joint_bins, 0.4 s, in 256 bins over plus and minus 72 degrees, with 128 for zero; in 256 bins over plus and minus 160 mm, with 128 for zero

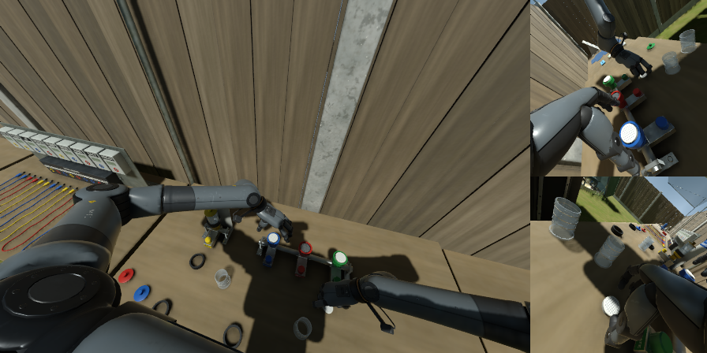R joints 50 63 -101 111 102 -21 -70, 333 -146 21, 0 3 -100, -20 98 3, 30, tips 17 15 108, 27 78 109, 6 44 75, -13 41 66. L joints 44 58 -67 107 94 -45 -49, 476 94 142, -1 -3 -100, 2 100 -3, 96, tips 16 13 122, 29 -106 123, 6 -107 125, -18 -105 122. Torso joints 836. Base. Camera 129 24 776, 70 21 -68, 29 -96 0

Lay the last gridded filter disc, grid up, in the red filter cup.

126 126 129 125 130 128 125 80 128 128 128 128 128 128 128 128 128 128 128 128 128 128 128 128 128 128 128 255 128 128 128 128 128 128 128 128 128 128 128 128 128 128 128 128
